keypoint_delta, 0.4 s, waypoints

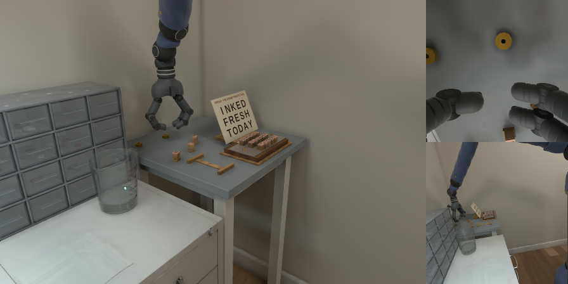R -154 348 1039, 1 100 0, 86 -1 51, 29, tips 0 -26 159, 15 25 160, -15 25 160. Base. Camera 409, 0 36 93, 100 1 0

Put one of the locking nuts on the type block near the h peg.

R470521555507500495489501505t500500500i500500500m500500500 B500500500
